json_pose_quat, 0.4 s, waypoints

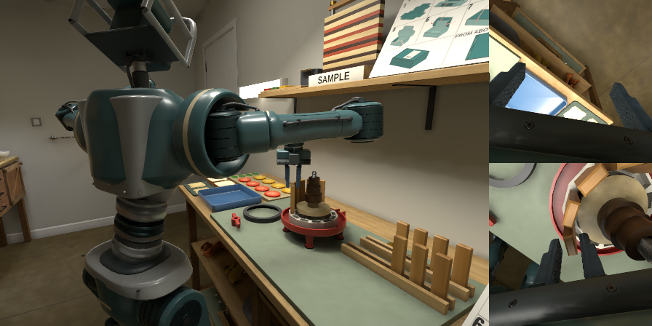R 452 -199 205, 0 0 -100, 48 -88 0, 24. L 302 359 353, 0 0 -100, 0 100 0, 110. Base. Camera -351 -561 461, 80 56 -20, 57 -82 -2
{"right": {"position": [0.452, -0.199, 0.205], "rotation": [0.000, -0.968, -0.249, 0.001], "gripper": 0.024}, "left": {"position": [0.302, 0.359, 0.353], "rotation": [0.000, -0.001, 1.000, -0.001], "gripper": 0.110}, "base": [0.000, 0.000, 0.000]}

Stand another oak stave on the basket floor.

{"right": {"position": [0.436, -0.250, 0.255], "rotation": [0.000, -0.959, -0.282, 0.000], "gripper": 0.030}}
